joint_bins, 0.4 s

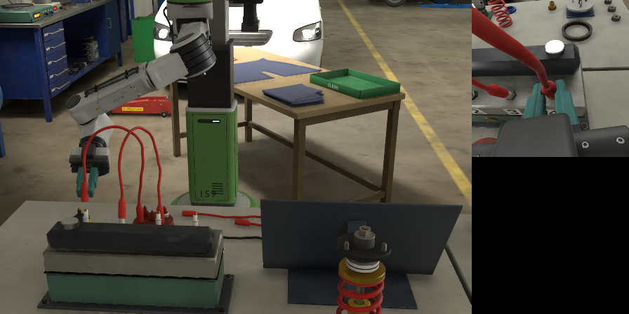R joints -16 94 115 108 -25 -86 -120, 885 -180 992, 87 11 -47, 15 -99 5, 17. Torso joints 484. Base. Camera 2138 318 1578, -93 -9 -36, -10 100 -1

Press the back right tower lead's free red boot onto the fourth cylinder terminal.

127 126 131 125 134 131 129 0 128 128 128 128
